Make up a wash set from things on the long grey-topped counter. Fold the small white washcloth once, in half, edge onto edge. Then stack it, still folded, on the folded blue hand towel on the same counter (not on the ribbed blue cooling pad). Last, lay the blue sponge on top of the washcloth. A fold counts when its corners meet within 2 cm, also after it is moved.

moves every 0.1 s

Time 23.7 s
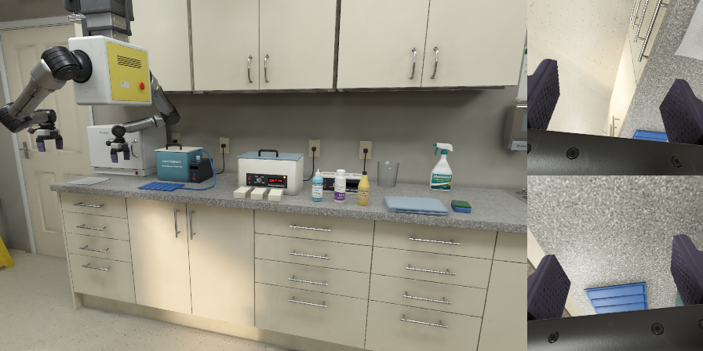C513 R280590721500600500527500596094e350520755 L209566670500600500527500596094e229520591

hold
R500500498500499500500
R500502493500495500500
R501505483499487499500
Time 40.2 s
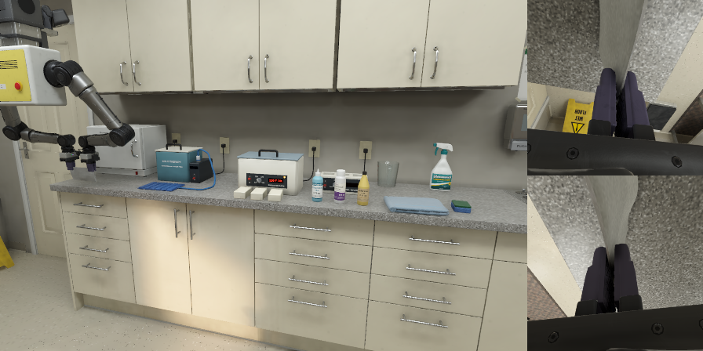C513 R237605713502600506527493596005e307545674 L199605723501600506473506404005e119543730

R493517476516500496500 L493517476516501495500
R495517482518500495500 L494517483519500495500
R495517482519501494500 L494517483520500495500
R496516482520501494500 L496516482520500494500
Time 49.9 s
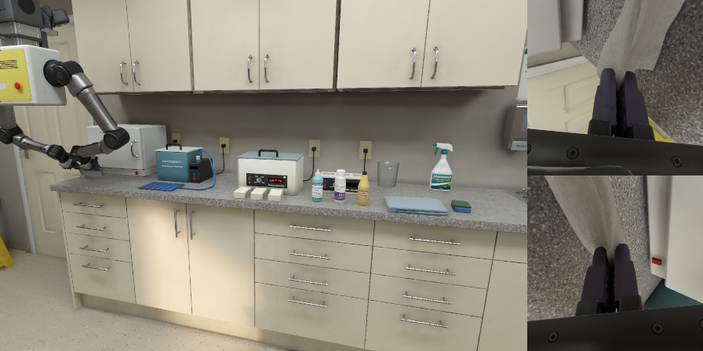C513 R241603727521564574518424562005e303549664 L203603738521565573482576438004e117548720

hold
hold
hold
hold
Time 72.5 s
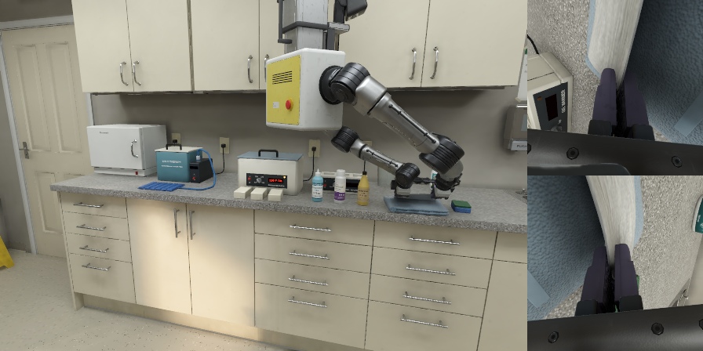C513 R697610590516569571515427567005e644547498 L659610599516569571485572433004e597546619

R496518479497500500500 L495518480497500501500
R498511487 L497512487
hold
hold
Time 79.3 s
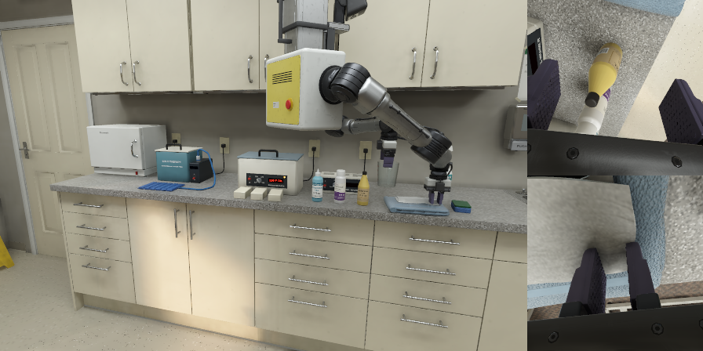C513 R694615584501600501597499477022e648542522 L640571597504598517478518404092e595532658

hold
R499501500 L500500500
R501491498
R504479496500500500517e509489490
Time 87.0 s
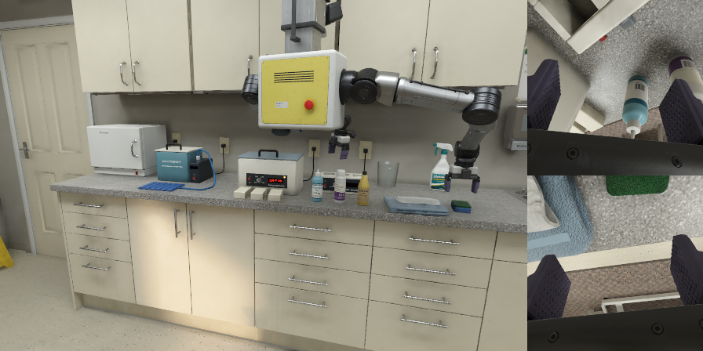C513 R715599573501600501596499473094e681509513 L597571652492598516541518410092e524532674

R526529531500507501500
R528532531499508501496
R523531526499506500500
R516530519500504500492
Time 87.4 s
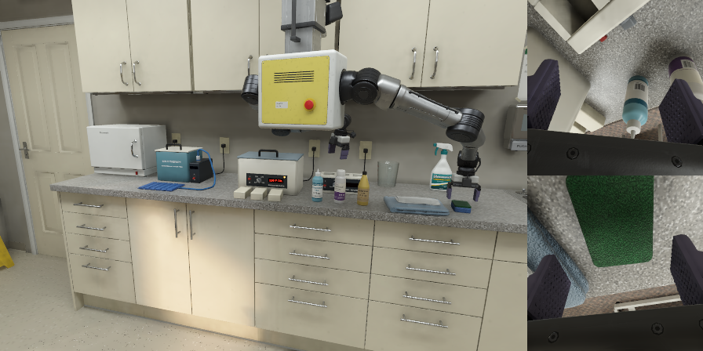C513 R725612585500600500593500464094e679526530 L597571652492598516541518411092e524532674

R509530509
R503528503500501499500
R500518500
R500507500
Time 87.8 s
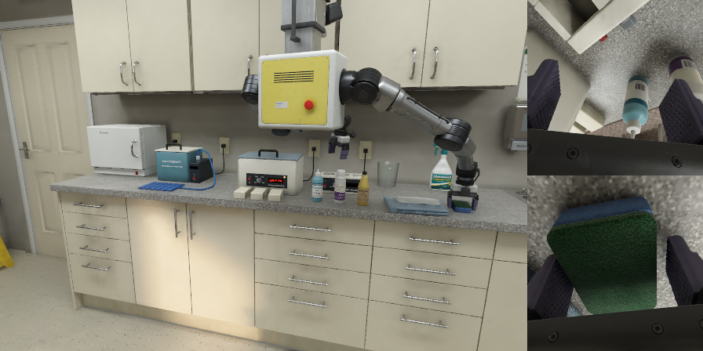C513 R727622588500600500593500462086e676534540 L597571652492598516541518411092e524532674

hold
R500500500500500500468
hold
hold
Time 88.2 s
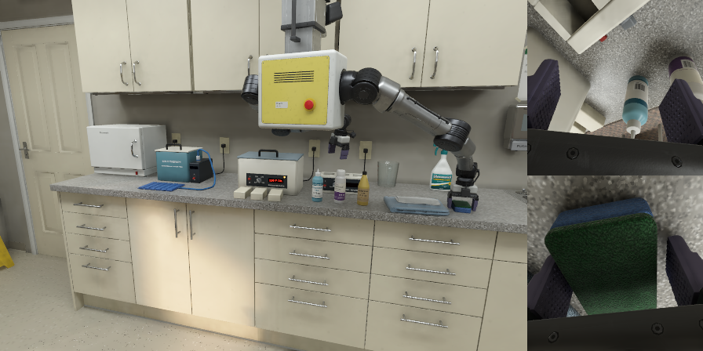C513 R727623588500600500593500462086e676534540 L597571652492598516541518411092e524532674

hold
hold
hold
hold
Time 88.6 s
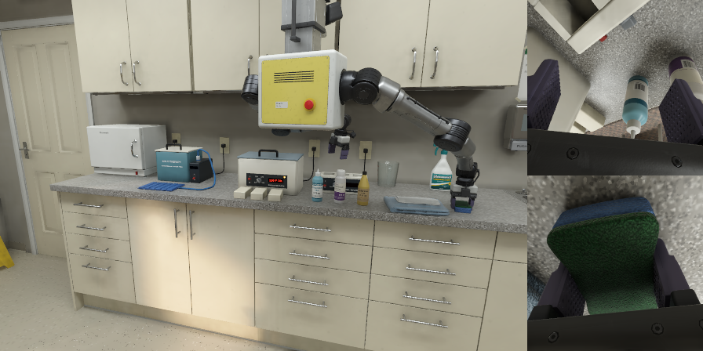C513 R727623588500600500593500462056e676534540 L597571652492598516541518411092e524532674

hold
R500497500
R500482501
R501465500
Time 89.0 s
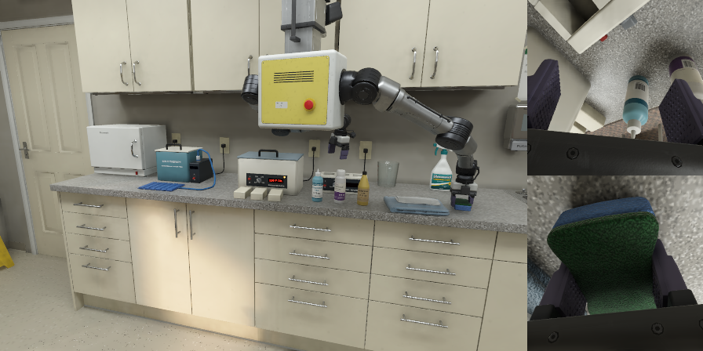C513 R727618588500600500593500462055e677532538 L597571652492598516541518411092e524532674

R502457499
R501461500
R499476501
R499491500
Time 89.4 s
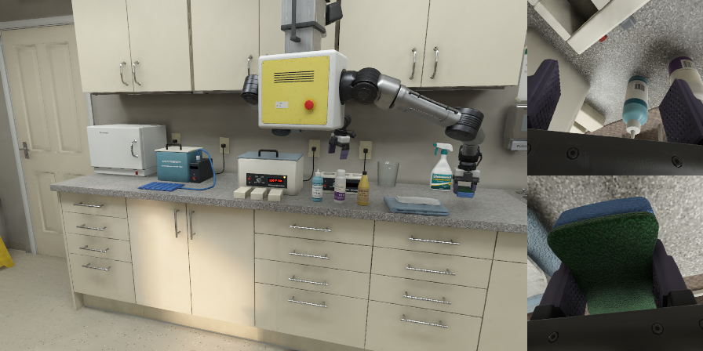C513 R727604588500600500593500462055e680524531 L597571652492598516541518411092e524532674

hold
hold
R495498501500494500500
R489496503500488500500
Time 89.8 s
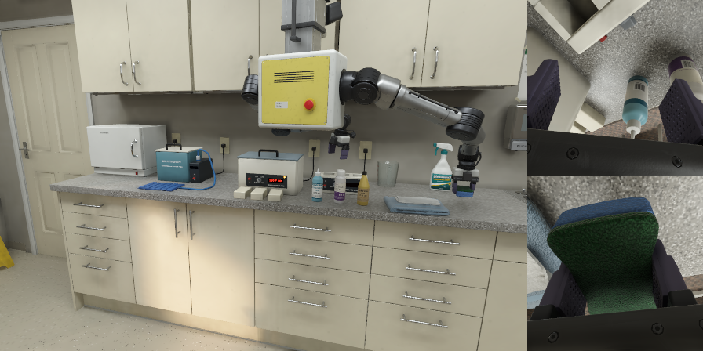C513 R726604588500600500594500467055e680523530 L597571652492598516541518411092e524532674

R484495503500484500500e502490492
R483494502500482500500
R483495502500482500500
R483497502500482500500
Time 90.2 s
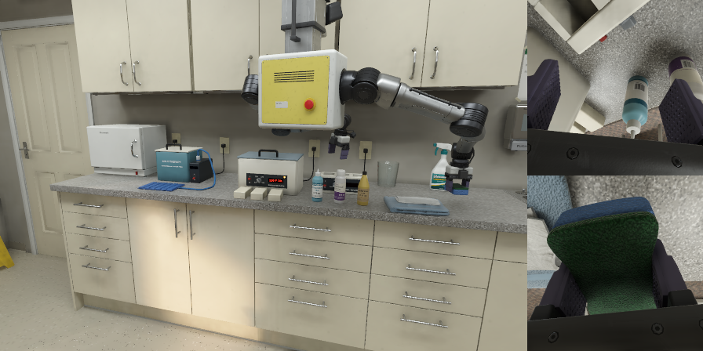C513 R719602589500600500600500492055e681520526 L597571652492598516541518411092e524532674

R483499502500481500500
R483499502500481501500
R483499501500481501500
R483500501500482500500
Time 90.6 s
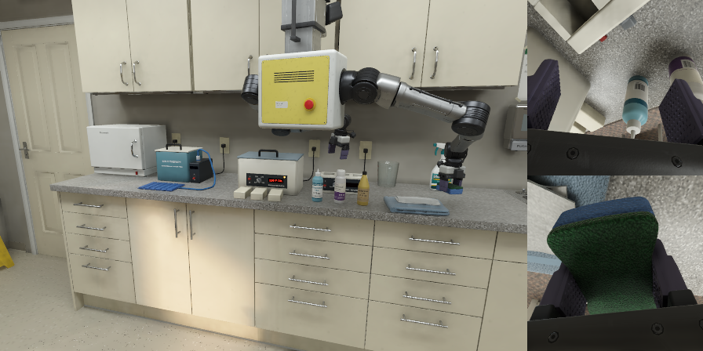C513 R712601590500600500598500520055e681518524 L597571652492598516541518411092e524532674

R483501501500481500500
R483501501500481500500
R483500502500482500500
R484500501500482500500
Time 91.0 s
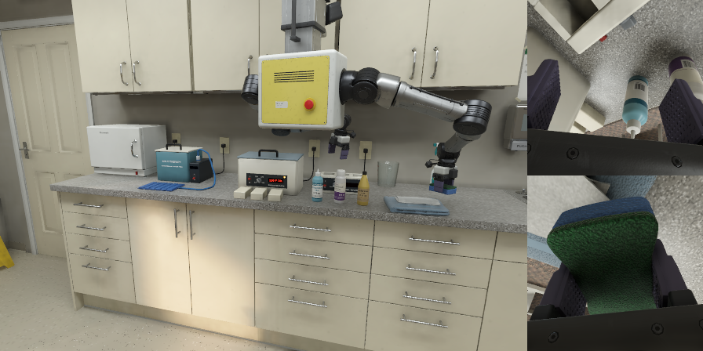C513 R704602590500600500589500546055e681517522 L597571652492598516541518411092e524532674

R484501501500481501500
R483501501500481501500
R483501502500482500500
R483501501500482500500
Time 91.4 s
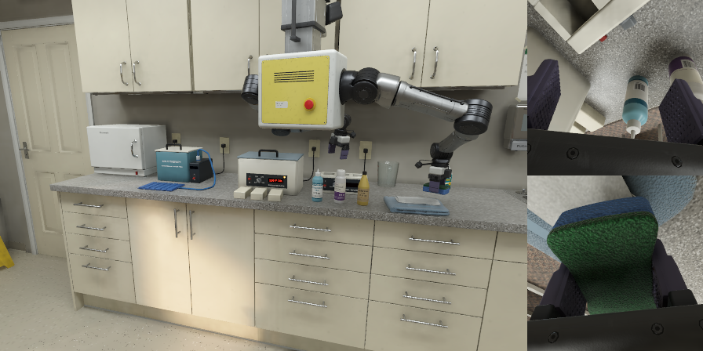C513 R697602591500600500573500568055e681517521 L597571652492598516541518411092e524532674

R483501501500481500500
R483501501500481500500
R483501502500481500500
R484502502500482500500
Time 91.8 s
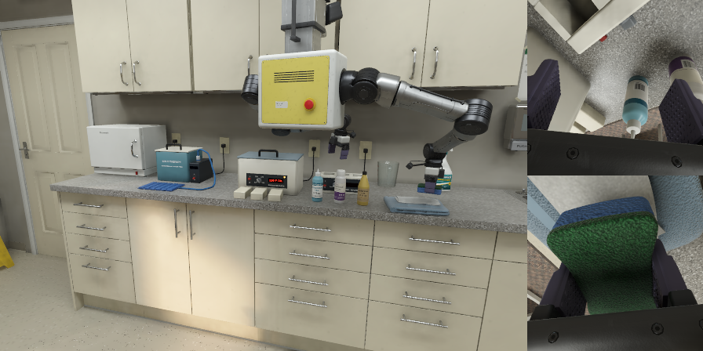C513 R690602591500600500552500586055e681517520 L597571652492598516541518411092e524532674

R484502502500482500500
R484503502500484500500
R487503502500487500500
R491503502500490500500
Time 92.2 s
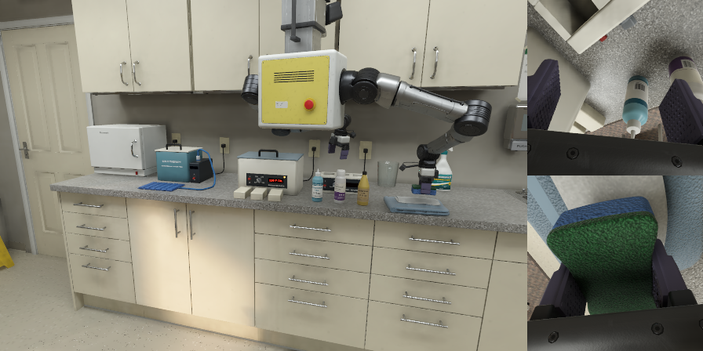C513 R684604592500600500532500595055e681518521 L597571652492598516541518411092e524532674

R493504502500492501500
R492506502500493501500
R492510504500495500500
R493515506500497500500
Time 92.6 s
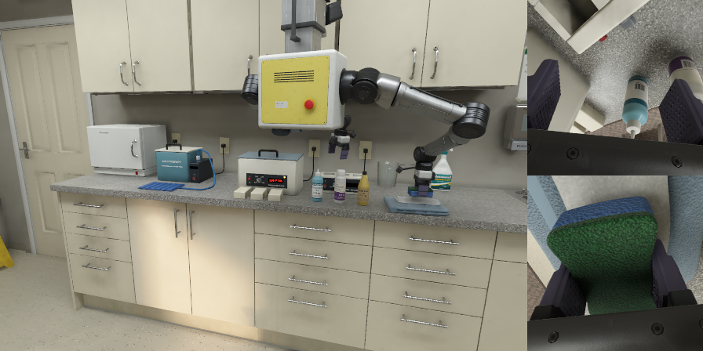C513 R681607594500600500523500597055e680520522 L597571652492598516541518411092e524532674

R494519507
R495519506
R497512504
hold
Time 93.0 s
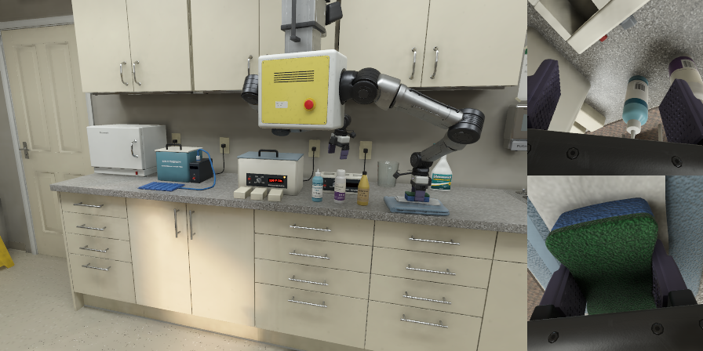C513 R680613596500600500523500597055e679525526 L597571652492598516541518411092e524532674

hold
hold
R499501500500499500525
hold
hold
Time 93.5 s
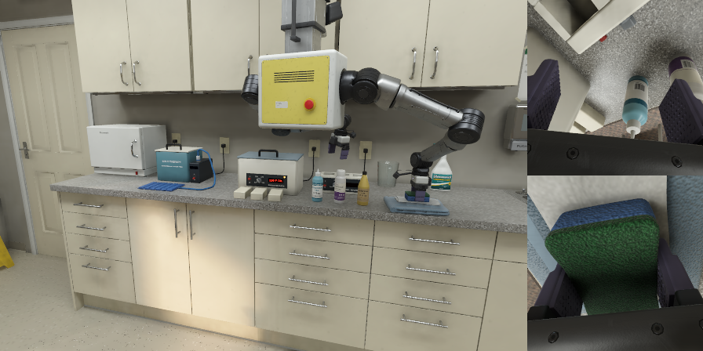C513 R680613596500600500522500598066e679525526 L597571652492598516541518411092e524532674

hold
hold
hold
R500497500500500500505
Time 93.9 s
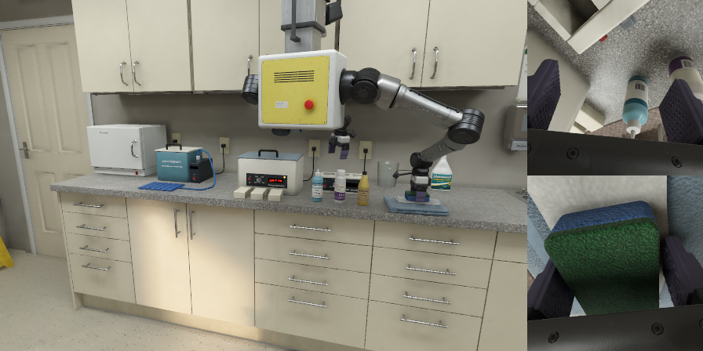C513 R679613596500600500522500598084e679525526 L597571652492598516541518411092e524532674

R500484500
R503470500500501500504
R513462499
R524462499500500500500
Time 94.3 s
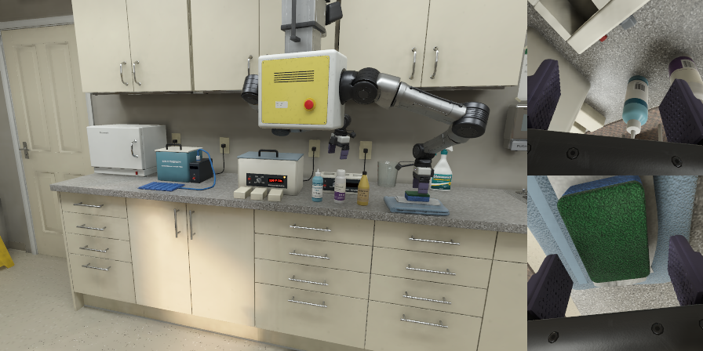C513 R683601595500600500523500597089e681520523 L597571652492598516541518411092e524532674

R534468498
R542474498500500500504
R545479497
R545479497
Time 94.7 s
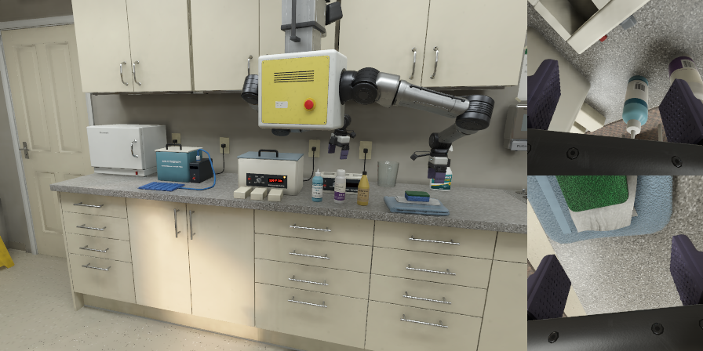C513 R700590594500600500522500597093e682513521 L597571652492598516541518411092e524532674

R539482497
R530486499e503493505
R517493499
hold
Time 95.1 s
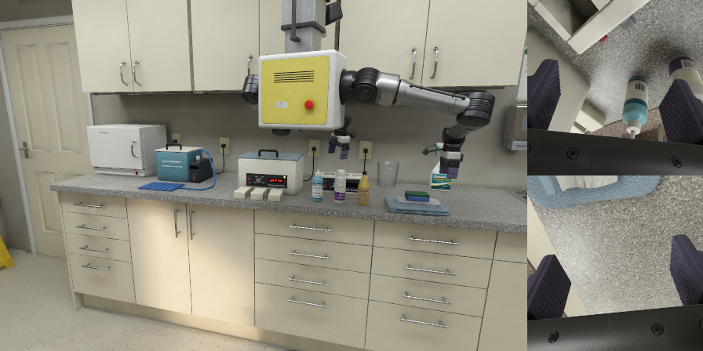C513 R711585594500600500522500597093e683511522 L597571652492598516541518411092e524532674

hold
hold
hold
hold
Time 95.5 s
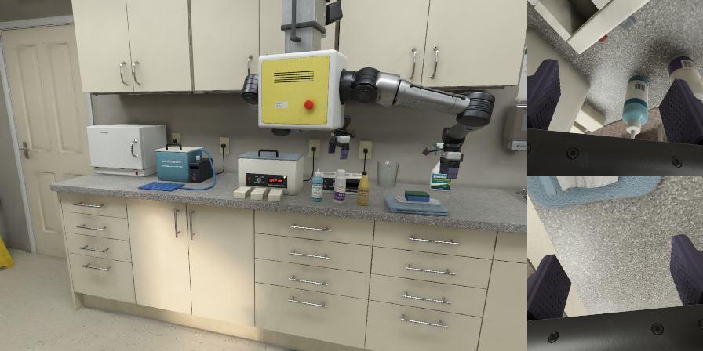C513 R711585594500600500522500597093e683511522 L597571652492598516541518411092e524532674

hold
hold
hold
hold
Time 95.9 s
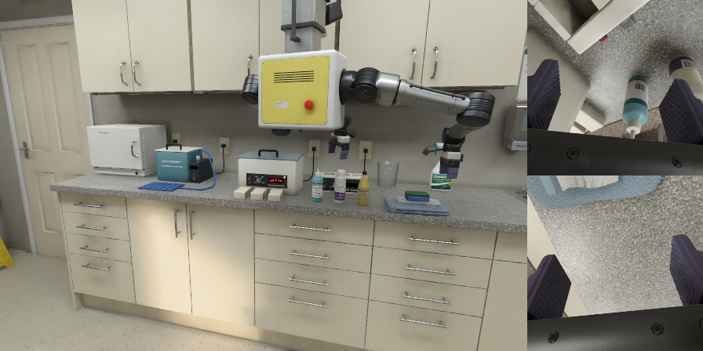C513 R711585594500600500522500597093e683511522 L597571652492598516541518411092e524532674

done
